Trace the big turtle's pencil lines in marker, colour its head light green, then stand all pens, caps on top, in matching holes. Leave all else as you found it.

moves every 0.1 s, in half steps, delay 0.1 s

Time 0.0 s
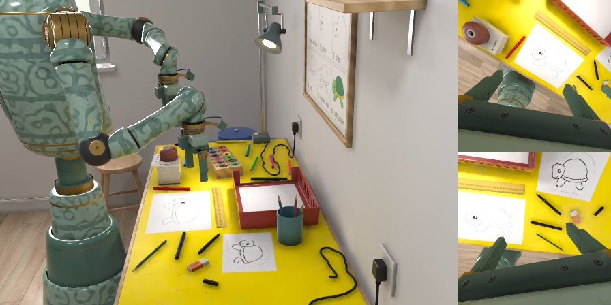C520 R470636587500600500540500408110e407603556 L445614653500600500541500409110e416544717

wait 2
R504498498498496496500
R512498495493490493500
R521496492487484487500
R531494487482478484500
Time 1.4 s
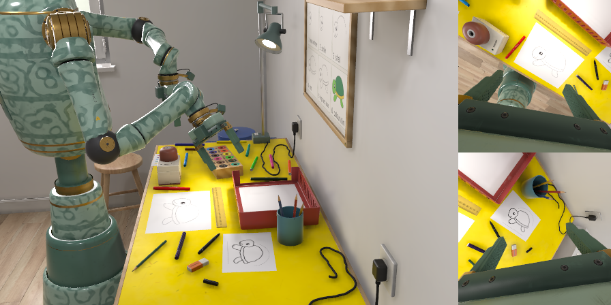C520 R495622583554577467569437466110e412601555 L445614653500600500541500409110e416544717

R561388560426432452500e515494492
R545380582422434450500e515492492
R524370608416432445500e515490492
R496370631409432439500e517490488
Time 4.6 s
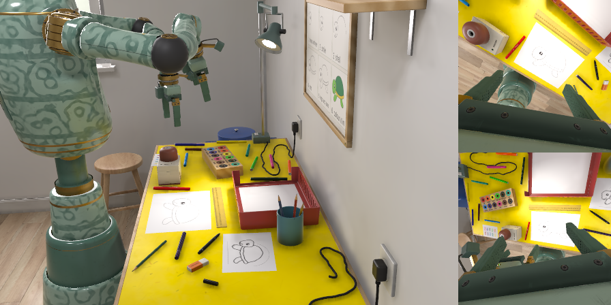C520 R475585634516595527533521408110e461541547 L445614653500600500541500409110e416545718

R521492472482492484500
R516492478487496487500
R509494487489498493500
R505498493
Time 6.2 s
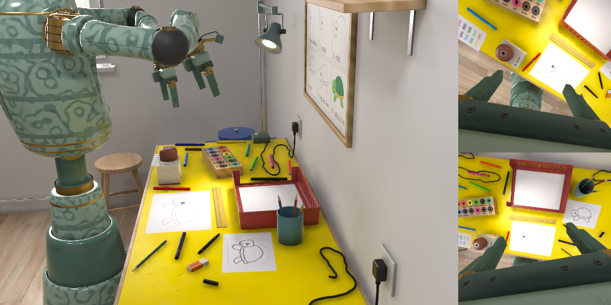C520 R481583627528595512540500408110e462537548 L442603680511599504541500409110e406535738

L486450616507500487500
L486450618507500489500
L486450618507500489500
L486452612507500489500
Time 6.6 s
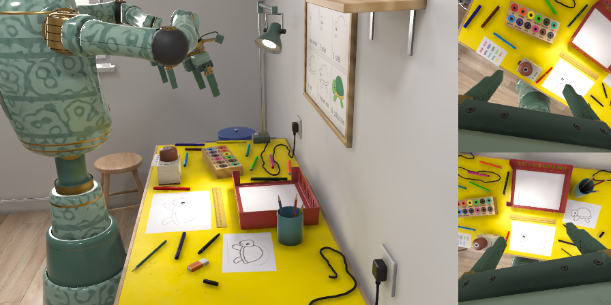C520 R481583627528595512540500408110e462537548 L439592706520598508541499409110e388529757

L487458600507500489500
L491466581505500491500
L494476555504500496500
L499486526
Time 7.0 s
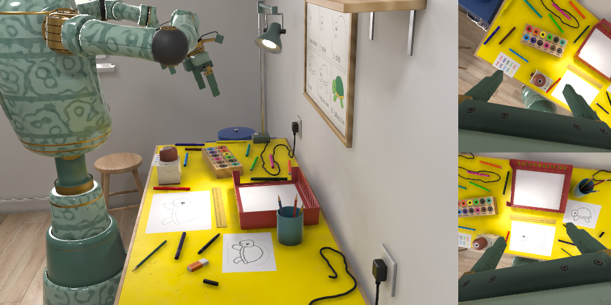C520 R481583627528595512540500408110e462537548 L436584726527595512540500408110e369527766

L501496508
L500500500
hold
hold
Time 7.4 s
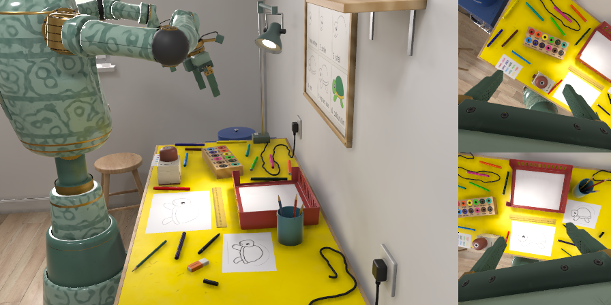C520 R481583627528595512540500408110e462537548 L436583728528595512540500409110e366526767

hold
B500497496
B499490484
B497479467
B496469451
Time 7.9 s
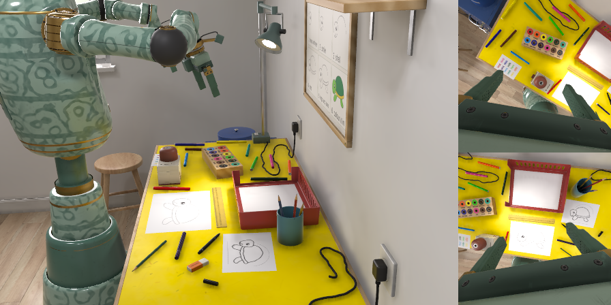C520 R481583623529595511538499408110e461537544 L439583725528595512539500408110e369526765

B495463441
B494460435
B494459435
L496498502500500498500 B495462441
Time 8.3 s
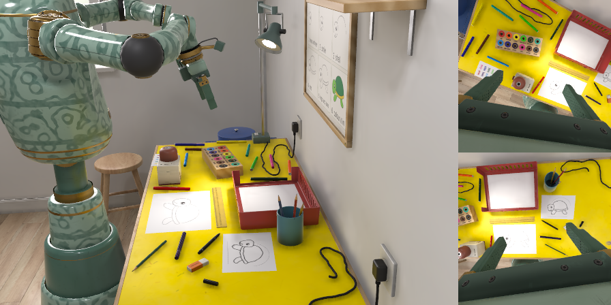C520 R481583586530595506522500402110e448537513 L457583694529595507522500403110e395526747

B496469451
L498500504 B497478464
B499489482
hold
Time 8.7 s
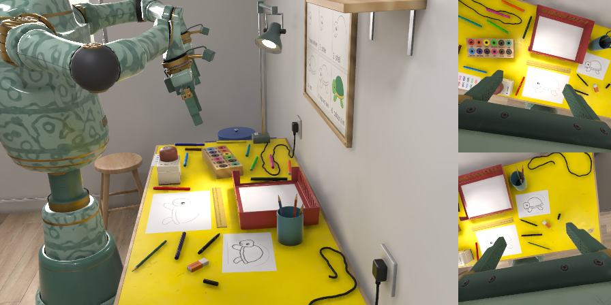C520 R476583554531595502507500400110e431537487 L469582664531595503507501400110e416526726

hold
hold
hold
hold
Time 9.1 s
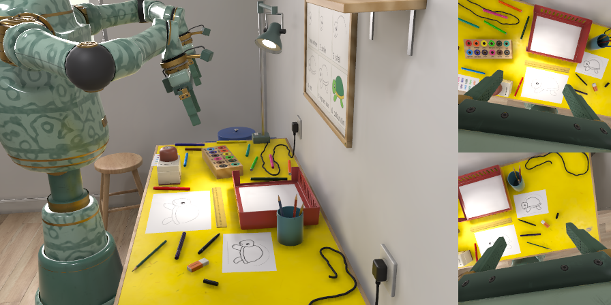C520 R476583554531595501506500400110e431537486 L469583665531595502506500400110e416526725

R498502500 L500502500
R500510504e502508500 L500510504e500512500
R500520502e502516500 L498520502e502524502
R500528498e502526498 L498530498e502534502
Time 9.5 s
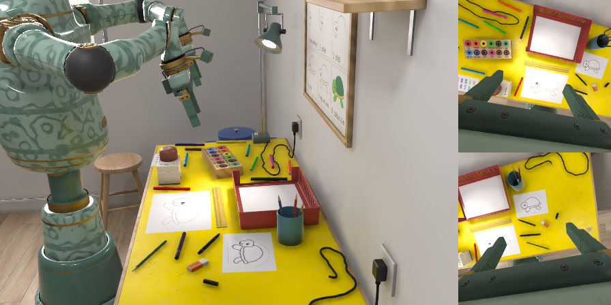C520 R476584554531595502506500400110e431537486 L469584664531595502506500400110e417527725

R500536498e504532498 L500536498e504540502
R498546500e504540498 L500544500e504546502
R500548500e504542498 L500548502e504548502
R500546500e504540498 L500546500e504548502
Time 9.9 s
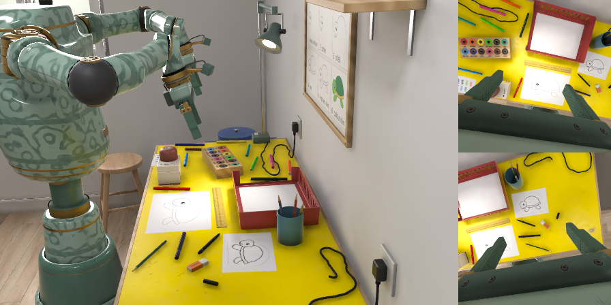C520 R476592554531595502506500400110e431545486 L469592664531595502506500400110e417536726

R500542500e506538497 L500542500e506544501
R500538500e506538497 L500538500e506542501
R498544500e506544497 L498544500e506546503
R500544500e506544497 L500546500e506548503
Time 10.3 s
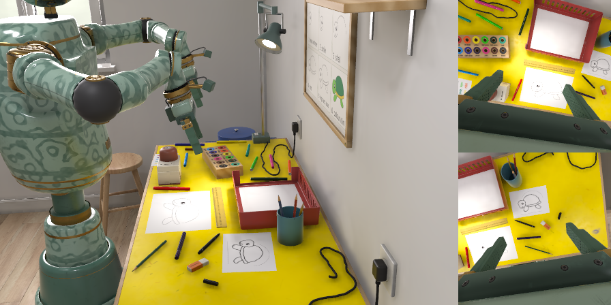C520 R476602554531595502506500400110e433554485 L469602664531595502506500400110e418546726

R500542500e506544497 L500544500500500502500e506546501
R500534500500500502500e506536499 L498534500e506538501
R498534500e506534497 L498534500e504536504
R498536500e506534497 L500536500e506538503
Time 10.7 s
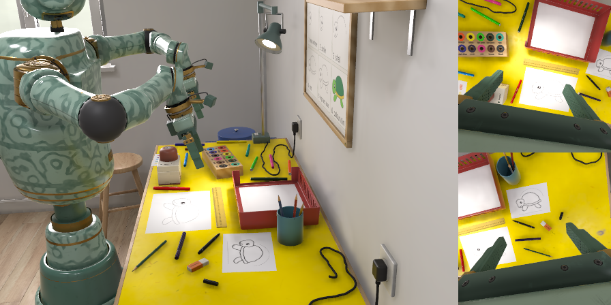C520 R476612554530595502506500400110e434563485 L469612664530595502506500400110e420556727

R500536500e506536497 L500536500e506540503
R500534500e506536497 L500534500e506538503
R498536500e508536497 L498536500e506538503
R498538500e508538497 L498538500e506540503
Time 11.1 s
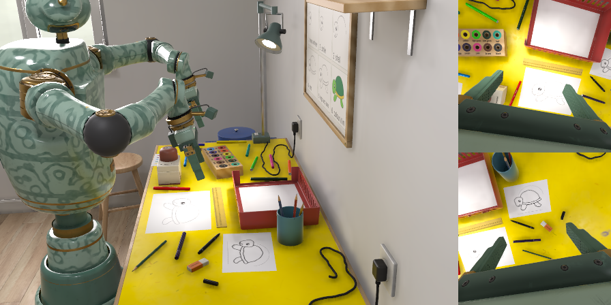C520 R476620554530595502506500400110e435571485 L470620664530595502506500400110e421565727

R500538500e508538497 L500538500e506542503
R500538500e508538497 L500538500e508542503
R500536500e508538497 L498538498e508542503
R500534500e508536497 L498534498e508538503
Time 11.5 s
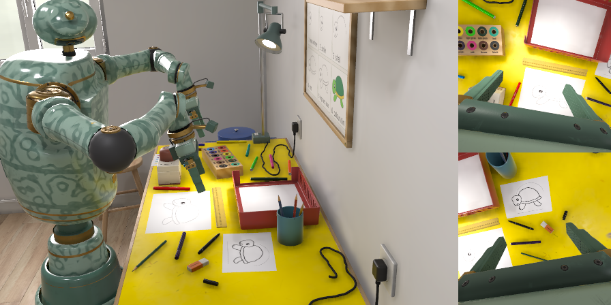C520 R476629554530595502506500400110e437579484 L469629664530595502506500400110e422574728

R498536500e508536497 L500534500e506538503
R498532500e508534497 L500532500e506536503
R500528500e508530497 L498530500e506534503
R498530498e508530497 L498532500e507534505
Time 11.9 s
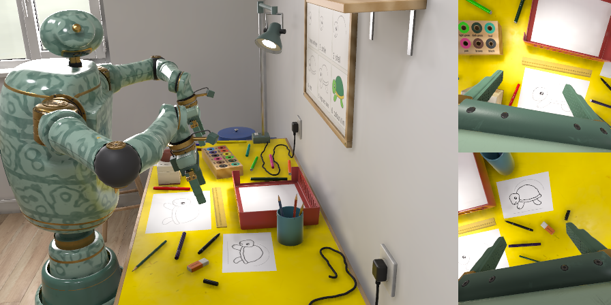C520 R476636554530595502506500400110e439587483 L470636664530595502506500400110e424582729

R498530498e510532497 L500530500e507534505
R498524500500500498500e510530497 L498522500500500498500e509534505
R500514500e508518497 L498512500e506524503
R498502500
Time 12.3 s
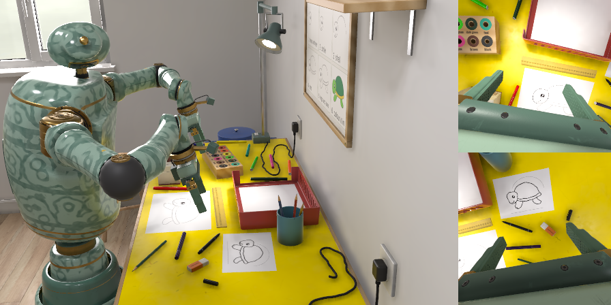C520 R476643554531595502506500400110e441594483 L469642664531595502506500400110e426590730

hold
hold
hold
hold
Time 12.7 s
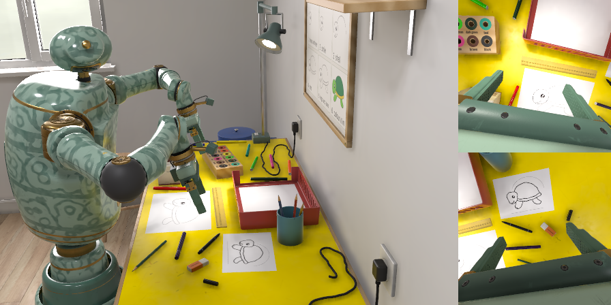C520 R475643554531595502506500400110e441594483 L469643664531595502506500400110e426591730

R505476506508500499500 L503508475494492505460
R511446513518500498500 L506518447489482509460
R520418518526502499500 L511526418483472514460
R527398523532502499500 L515534398478466518460
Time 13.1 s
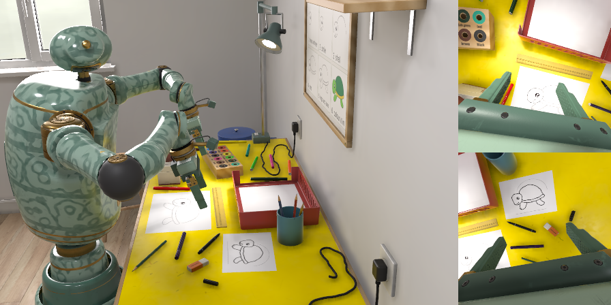C520 R477637555532595508506506400110e440592481 L470645659528596500513496401070e431591727

R527388525536500498500 L516534390478462520460
R525384527538500500500 L516534388478460522460
R525388525536502500500 L518536383480460522500
R522400522530500501500 L518534385480460522500
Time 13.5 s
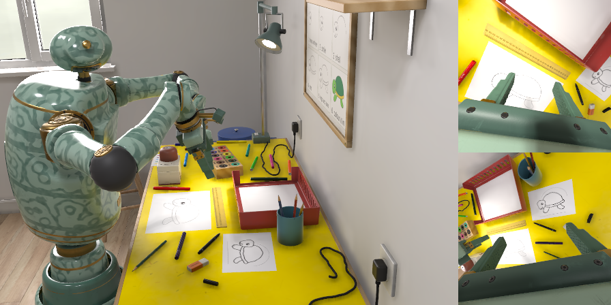C520 R482613560532589532505532405110e437586480 L474652635513599491542486410070e448595710

R518422518524500499500 L518534385482460524484
R511446513518500500500 L516534388485460526500
R505472508510500501500 L518534383485460528500
L518532385487462528500e518542404
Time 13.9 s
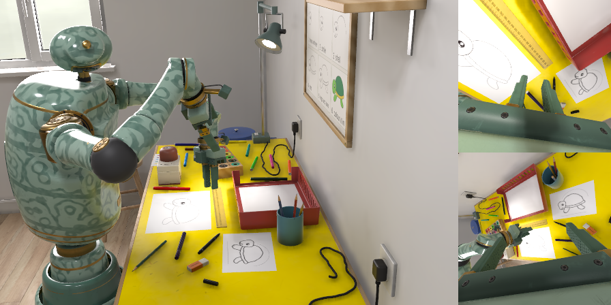C520 R486595564532582548505549413110e438583481 L478660610499598481569487429027e458600689

L515536394489464525500
L511540410492470521500
L504540439496482515500
L498536466497492506500
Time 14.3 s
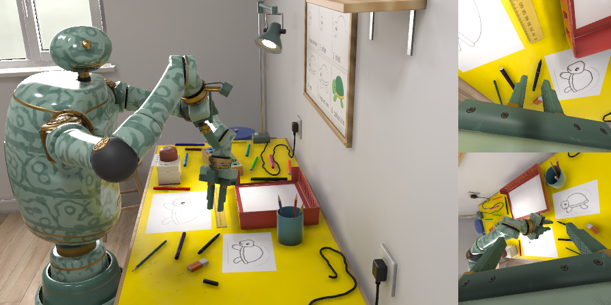C520 R486594565532581549505550414110e438582481 L481668587485595472587499450027e461609668

L499520488
L500506498
L500500500
hold
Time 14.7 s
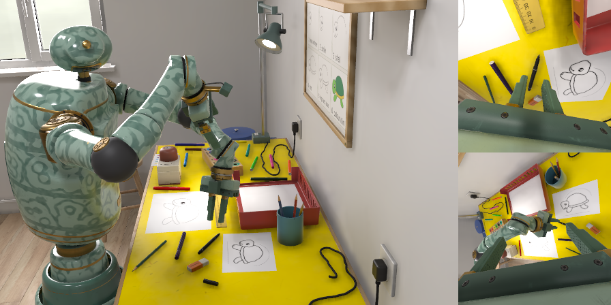C520 R486594565532581549505550414110e438582481 L481673583483594470589501454027e460612664

L498504500
L495524492
L490546485
L488554481
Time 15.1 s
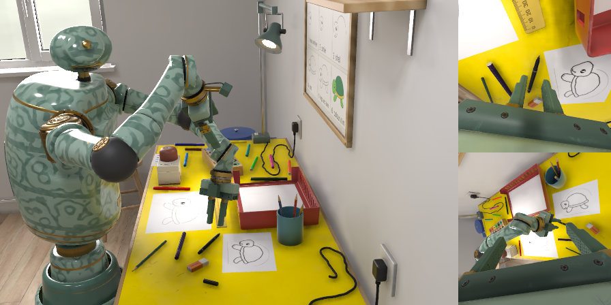C520 R486594565532581549505550414110e438582481 L480677581483594470588501453027e459614663

L490552483
L493538489
L493524493
L496510496
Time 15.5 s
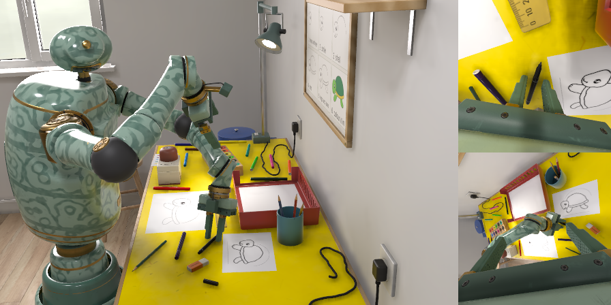C520 R486594565532581549505550414110e438582481 L479687578483594470589501454027e457620658

hold
hold
R500500498500500500460 L496506498500500500473
R500498500500500500460
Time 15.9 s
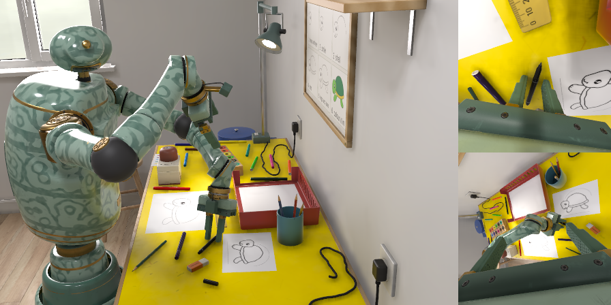C520 R486594565532581549505550414107e438582481 L479687578484594470589500454027e457620658

R500498500500500500460
R500500500500500500460
R500500498500500500475
hold
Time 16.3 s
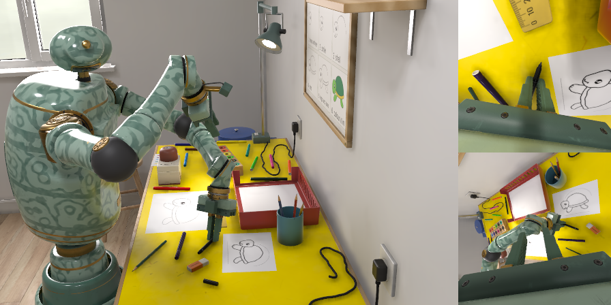C520 R486594565532581549505550414027e438582481 L478687578484594470589500454009e457620658

R500502502 L500502498498500500500
R505514510 L502482502
R510526519 L505456508496498500500
R510528521 L511424511484492502500
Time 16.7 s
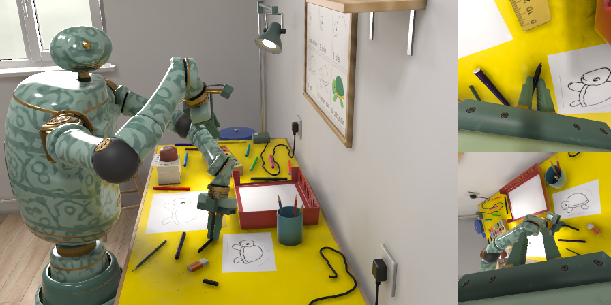C520 R487597566532581549505550414027e439583481 L479685578484594469589500454009e457620659

R508526519 L517400512470482503500
R505516512 L521394508458476504500
L524394501448472506500
L524398499443472508500
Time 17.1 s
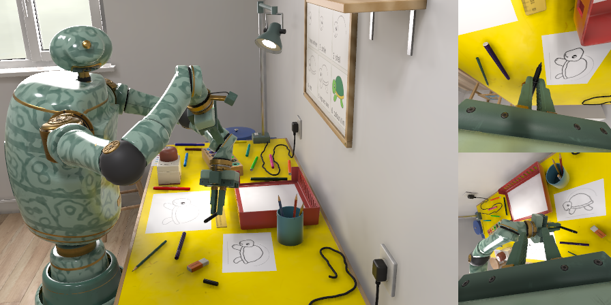C520 R489601569532581549505550414027e441585483 L483664580489583445594492468009e458615673

L524400501443474510500
L525400503441474512500
L523402504441476514500
L523404504443480514500
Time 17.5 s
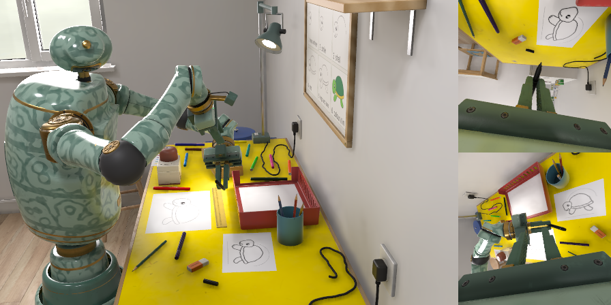C520 R489601569532581549505550414027e441585483 L488642581498552415599491492009e453621687

L521414506449482513500
L517434506461486510500
L511454505473492507500
L504476502484496504500
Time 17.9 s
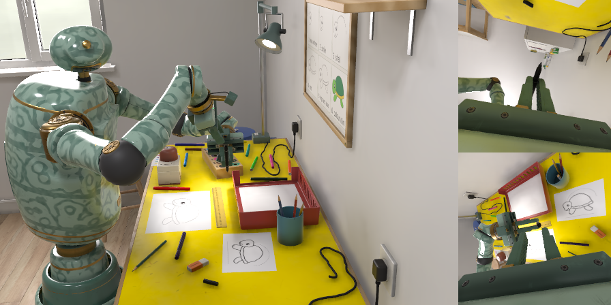C520 R489601569532581549505550414027e441585483 L492626582505522403600499505009e447629692

hold
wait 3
R498498500 L500498500
R496498500
hold
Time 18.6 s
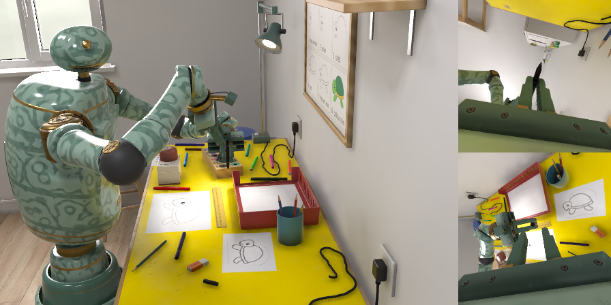C520 R489601569532581549505550414027e441585483 L493624582506517402600500506009e446631691

hold
hold
R505514510500500498500
R512530521
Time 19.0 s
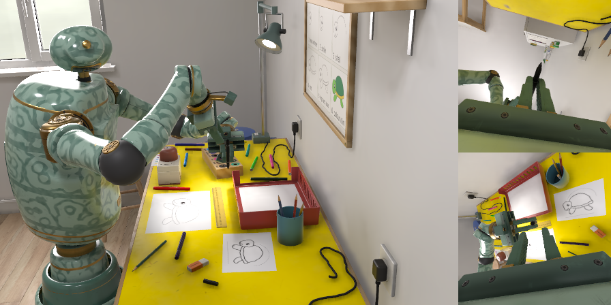C520 R489601569532581549505550414027e441585483 L493624582506517402600500506009e446630691

R515538525
R515540527
R515542527
R515540525
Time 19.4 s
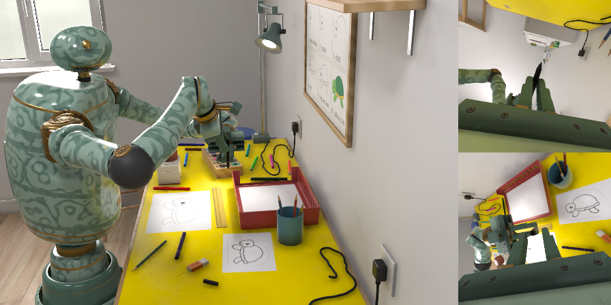C520 R492610575532581549505550414027e445589486 L493624582506517402600500506009e446630691

R510530519
R507518511
R503508506
hold
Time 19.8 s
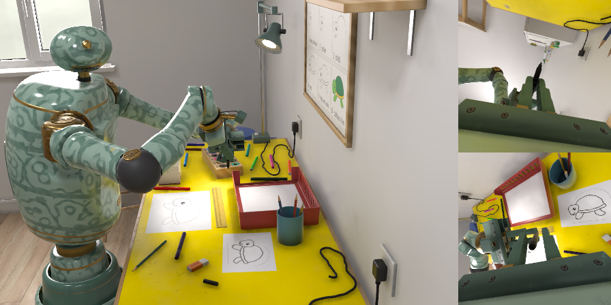C520 R495616578532581549505550413027e448592489 L493624582506517402600500506009e446630691

hold
hold
R498498500500500500473
hold
hold
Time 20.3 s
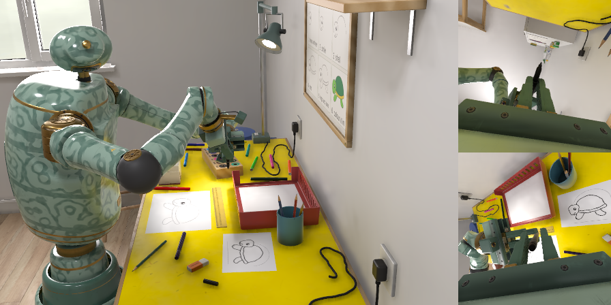C520 R495616579532581549505550414010e448593489 L493624582506517402600500506009e446630691

hold
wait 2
L498500500500500500540
L498500500500500500540
L498500500500500500540
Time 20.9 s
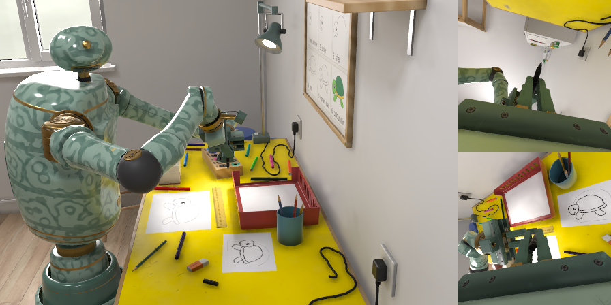C520 R495616579532581549505550413009e448593489 L493624582506518402600500506024e446630692

L500498500500500500540
L500498500500500500540
L498498500500500500522
hold
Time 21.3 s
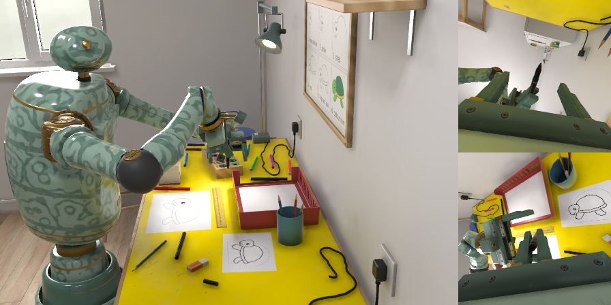C520 R495616579532581549505550414009e448593489 L493624582506518402600500506100e446630691

hold
L500500514
L496504539500500498500
R491508509498492498500 L491510565504504485500
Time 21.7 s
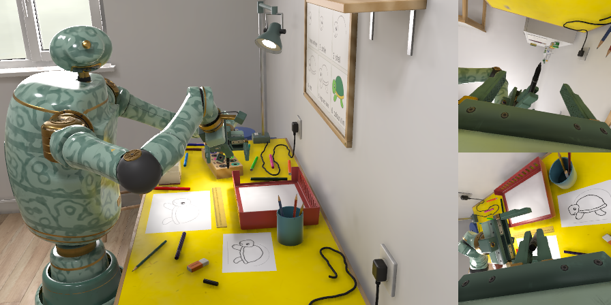C520 R495616579532581549505550414009e448593489 L493624584506518402600500506100e446630692

R476522525493478493500 L485516588512512461500
R461538544486462485500 L483522586516518442500
R444556560484446480500 L481524570519522432500
R435564569484436478500 L482524554521526429500
